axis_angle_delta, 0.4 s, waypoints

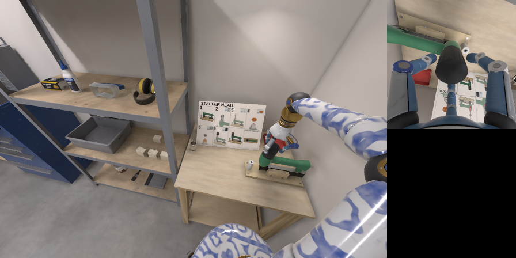R 554 -48 216, 0 0 -100, 15 99 0, 67, tips 0 -41 147, 36 21 147, -36 21 147. Head 18 42. Camera 20 177 732, 71 23 -67, 31 -95 0

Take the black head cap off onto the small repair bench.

position: 0.0 0.0 0.0; rotation: 0.00 0.00 -1.00 50.5; gripper: 6.8; thumb: 0.0 0.0 0.0; index: 0.0 0.0 0.0; middle: 0.0 0.0 0.0
